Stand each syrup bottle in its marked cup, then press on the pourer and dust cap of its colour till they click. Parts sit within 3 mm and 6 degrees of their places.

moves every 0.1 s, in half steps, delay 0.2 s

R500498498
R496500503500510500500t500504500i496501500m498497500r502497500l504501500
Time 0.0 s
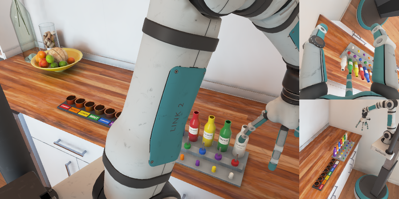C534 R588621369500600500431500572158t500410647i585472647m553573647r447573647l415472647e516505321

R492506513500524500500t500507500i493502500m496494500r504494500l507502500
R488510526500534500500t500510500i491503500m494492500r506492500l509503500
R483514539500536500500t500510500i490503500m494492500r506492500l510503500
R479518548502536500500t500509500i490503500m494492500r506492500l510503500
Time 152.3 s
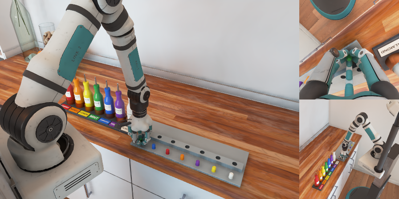C534 R490687442500600500546500589012t500486647i513496647m508512648r492512647l487496647e469529412

R499496496t500516489i477508483
R498476498i477508483m488480484
R496450503t500516490r512480484l522508484
R486424512m489479484
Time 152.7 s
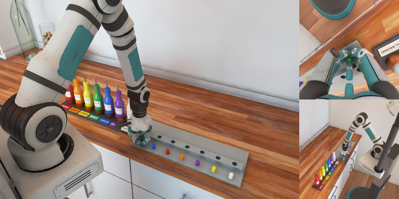C534 R489687441500600500546500589009t500487646i512496646m506511646r494510646l489496646e469529412

R471410524
R457412539
R451418550
R447422554
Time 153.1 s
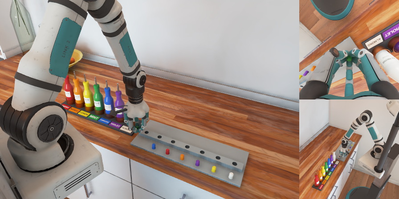C534 R485670446500600500546500589009t500487646i512496646m506511646r494510646l489496646e460520404

R447424554
R445426554
R444428557m490478484r511480484l522509484
R440434561
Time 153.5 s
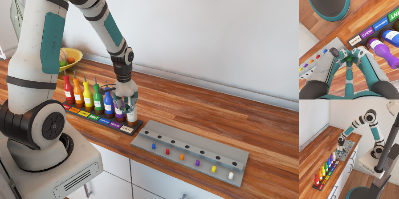C534 R473653459501600500546500589009t500487646i512496646m506510646r494510646l489496646e449513399

R436442564
R433450566
R431456569
R429460569
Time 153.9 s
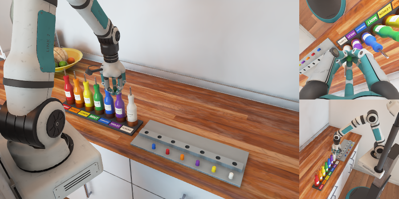C534 R460640473501600500546500589008t500487646i512496646m507510646r494510646l489496646e442511397

R429462569
R433470566m491478484r510479485
R438480562
R452500545
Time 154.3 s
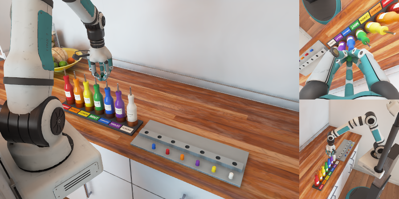C534 R444631489500600500546500589008t500487646i512496646m507510646r494510646l489496646e436513402

R468518529
R484518514
hold
hold
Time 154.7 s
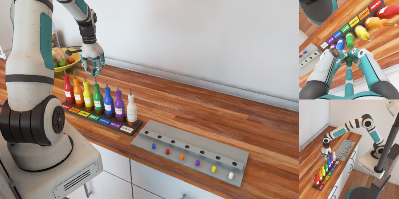C534 R435633499500600500546500589009t500487646i512496646m507510646r494510646l489496646e433518410

hold
R501502496
R502508498
R502518498i477509483m491477483r509479485
